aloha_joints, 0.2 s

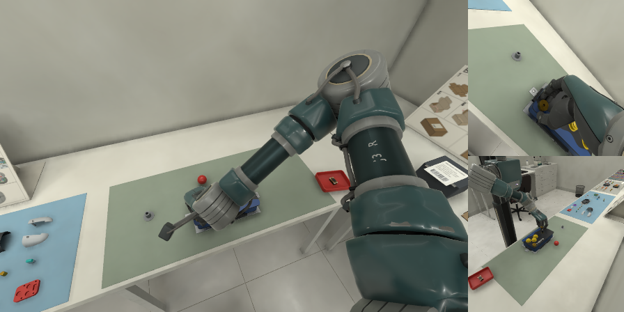R joints 103 31 -132 130 -148 62 -71, 430 -32 63, 0 -1 -100, 97 23 -1, 27, tips 15 26 124, 23 68 125, 6 68 125, -10 40 66, -21 39 60. Torso joints 689. Base. Head -20 46. Camera 129 -31 609, 65 -24 -72, -34 -94 0
[1.805, 0.543, -2.308, 2.274, -2.578, 1.076, -1.246, 0.28, 0.015, 0.026, 0.124, 0.023, 0.068, 0.125, 0.006, 0.068, 0.125, -0.010, 0.040, 0.066, -0.021, 0.039, 0.060, 0.689, 0.000, 0.000, 0.000, -0.351, 0.799]

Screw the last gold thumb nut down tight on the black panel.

[1.787, 0.662, -2.289, 2.258, -2.617, 0.867, -1.560, 0.19, 0.015, 0.030, 0.124, 0.023, 0.063, 0.125, 0.006, 0.063, 0.125, -0.010, 0.040, 0.066, -0.021, 0.039, 0.060, 0.688, 0.000, 0.000, 0.000, -0.352, 0.799]
